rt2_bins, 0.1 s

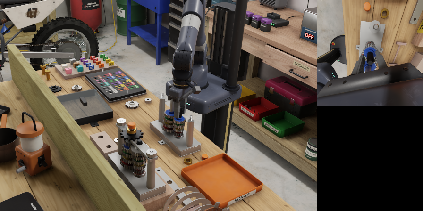R 447 301 143, 0 0 -100, 97 24 0, 34. Base. Camera 1458 1287 959, -59 -65 -49, -75 66 3

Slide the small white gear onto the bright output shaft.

0 128 125 145 128 128 128 176 128 128 128
